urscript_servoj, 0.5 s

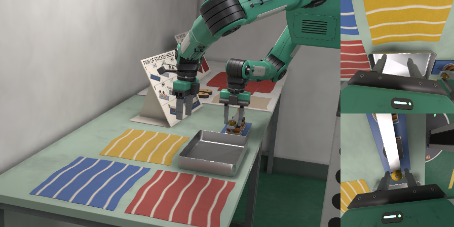R joints 26 8 -78 102 -153 100 166, 312 78 77, -1 -1 -100, -100 -10 1, 42. L joints 64 66 -100 118 -117 66 -126, 421 334 150, 0 0 -100, -8 -100 0, 61. Torso joints 842. Base. Camera -164 1933 614, 36 -90 -26, -92 -38 6
servoj([0.4456, 0.1337, -1.3591, 1.7831, -2.6688, 1.7417, 2.8908]) # right
rq_move(157) # right
servoj([1.1089, 1.1571, -1.7455, 2.0560, -2.0475, 1.1465, -2.2009]) # left
rq_move(115) # left
set_torso([0.842])
set_base([0.000, 0.000, 0.0000])

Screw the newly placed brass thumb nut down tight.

servoj([0.6499, 0.1551, -1.5655, 1.7847, -2.4863, 1.6242, 2.2223]) # right
servoj([1.1094, 1.1582, -1.7452, 2.0575, -2.0474, 1.1468, -2.2010]) # left
